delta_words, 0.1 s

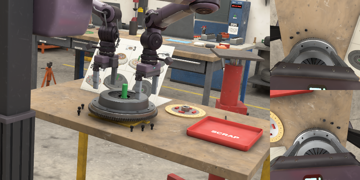R 77 379 1464, 0 100 0, -54 0 -84, 110. L -93 380 1570, 0 100 0, 54 0 84, 110. Base. Camera 1296, 2 24 97, 100 -9 0

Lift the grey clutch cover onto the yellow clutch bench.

R down 5 L down 5 tipaway 0 B500500500
